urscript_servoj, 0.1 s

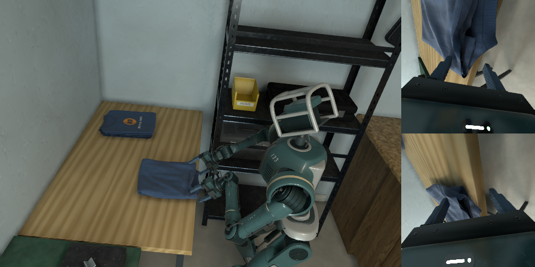R joints 16 56 -44 115 12 -49 -36, 488 -258 811, 75 9 -66, -65 -9 -75, 91. L joints 32 4 -75 98 -18 -96 -10, 440 -37 814, 76 12 -64, -64 -9 -77, 71. Torso joints 391. Base. Camera 296 1195 2025, 11 -83 -55, -98 -19 9
servoj([0.2721, 0.9762, -0.7757, 2.0110, 0.2035, -0.8563, -0.6300]) # right
rq_move(44) # right
servoj([0.5578, 0.0636, -1.3141, 1.7054, -0.3137, -1.6781, -0.1776]) # left
rq_move(91) # left
set_torso([0.391])
set_base([0.000, 0.000, 0.0000])

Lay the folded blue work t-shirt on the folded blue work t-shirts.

servoj([0.2589, 0.9602, -0.7807, 1.9812, 0.1780, -0.8306, -0.6250]) # right
servoj([0.5474, 0.0655, -1.3216, 1.6813, -0.3225, -1.6521, -0.1625]) # left
set_base([0.000, 0.000, 0.0001])
